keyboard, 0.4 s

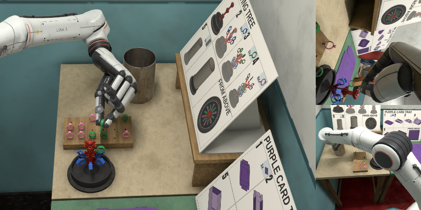R -83 1008 982, -30 43 -86, 92 -10 -37, 0, tips 21 56 177, 23 74 179, 9 64 89, -15 60 80, -31 59 72. Base. Camera 1157, 4 69 72, 100 -6 0

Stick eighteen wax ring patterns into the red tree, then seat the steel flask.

> a9 f22 s20 k1 e1
